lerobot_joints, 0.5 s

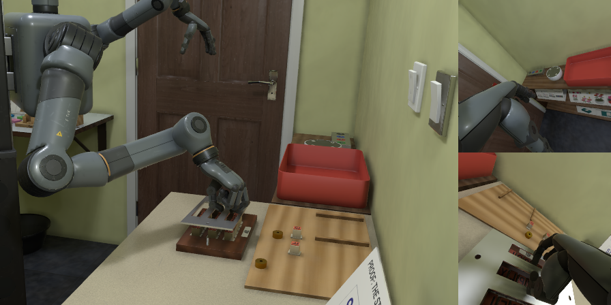R joints -28 29 -2 131 -8 -88 66, 354 -427 60, -7 -2 -100, 55 -83 -2, 5, tips 17 30 108, 25 58 109, 6 45 63, -14 43 56. L joints 66 60 -37 116 62 -98 60, 588 148 414, 0 0 -100, -100 0 0, 96, tips 17 13 122, 29 -106 123, 6 -107 125, -18 -107 121. Torso joints 670. Camera -250 -1318 506, 54 80 -26, 83 -55 5
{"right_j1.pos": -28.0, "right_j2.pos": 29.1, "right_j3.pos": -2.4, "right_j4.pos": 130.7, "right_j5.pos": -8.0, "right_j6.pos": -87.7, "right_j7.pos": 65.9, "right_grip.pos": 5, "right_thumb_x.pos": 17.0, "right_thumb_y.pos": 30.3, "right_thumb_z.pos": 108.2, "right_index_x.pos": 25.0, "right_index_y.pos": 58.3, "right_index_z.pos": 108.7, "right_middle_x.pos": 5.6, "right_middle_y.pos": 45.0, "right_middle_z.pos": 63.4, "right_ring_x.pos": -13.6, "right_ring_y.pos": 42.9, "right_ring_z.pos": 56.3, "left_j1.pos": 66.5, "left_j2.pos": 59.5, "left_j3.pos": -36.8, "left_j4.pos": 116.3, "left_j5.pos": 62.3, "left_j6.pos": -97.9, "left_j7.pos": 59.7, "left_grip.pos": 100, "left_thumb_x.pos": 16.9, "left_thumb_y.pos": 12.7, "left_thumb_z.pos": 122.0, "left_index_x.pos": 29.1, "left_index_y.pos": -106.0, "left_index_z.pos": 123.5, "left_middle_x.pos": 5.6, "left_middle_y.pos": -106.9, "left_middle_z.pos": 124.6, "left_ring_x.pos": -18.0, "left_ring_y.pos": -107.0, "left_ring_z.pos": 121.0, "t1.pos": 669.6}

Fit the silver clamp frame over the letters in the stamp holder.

{"right_j1.pos": -27.2, "right_j2.pos": 30.4, "right_j3.pos": -4.4, "right_j4.pos": 129.0, "right_j5.pos": -9.8, "right_j6.pos": -88.8, "right_j7.pos": 66.7, "right_grip.pos": 0, "right_thumb_x.pos": 19.7, "right_thumb_y.pos": 41.3, "right_thumb_z.pos": 103.1, "right_index_x.pos": 24.0, "right_index_y.pos": 48.5, "right_index_z.pos": 102.9, "right_middle_x.pos": 5.6, "right_middle_y.pos": 45.0, "right_middle_z.pos": 63.3, "right_ring_x.pos": -13.4, "right_ring_y.pos": 42.4, "right_ring_z.pos": 56.6, "left_j1.pos": 66.3, "left_j2.pos": 59.6, "left_j3.pos": -36.8, "left_j4.pos": 116.4, "left_j5.pos": 62.2, "left_j6.pos": -97.8, "left_j7.pos": 59.7, "left_grip.pos": 100, "left_thumb_x.pos": 16.9, "left_thumb_y.pos": 12.7, "left_thumb_z.pos": 122.0, "left_index_x.pos": 29.1, "left_index_y.pos": -106.0, "left_index_z.pos": 123.5, "left_middle_x.pos": 5.6, "left_middle_y.pos": -106.9, "left_middle_z.pos": 124.6, "left_ring_x.pos": -18.0, "left_ring_y.pos": -107.0, "left_ring_z.pos": 121.0, "t1.pos": 670.8}
